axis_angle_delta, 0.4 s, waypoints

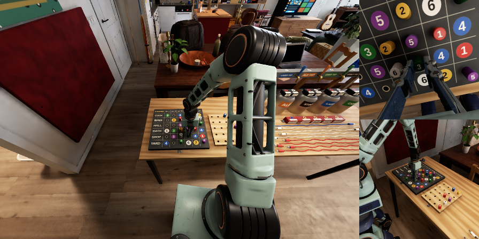R 446 140 852, 0 0 -100, 15 -99 0, 21. Base. Camera -4 144 1535, 64 8 -77, 12 -99 0

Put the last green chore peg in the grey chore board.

position: 0.0 0.0 -0.2; rotation: -0.98 0.11 -0.18 0.1; gripper: 3.6
base: 0.0 0.0 0.0
